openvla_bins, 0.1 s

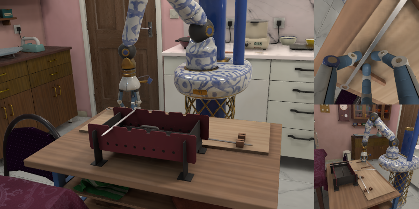R -112 18 1366, 4 95 32, -21 32 -92, 21, tips 0 -19 147, 16 9 147, -16 9 146. Base. Camera 482, -4 -95 -32

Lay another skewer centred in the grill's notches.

128 128 128 128 128 128 38 128 128 128 128 128 128 128 128 128 128 128 128
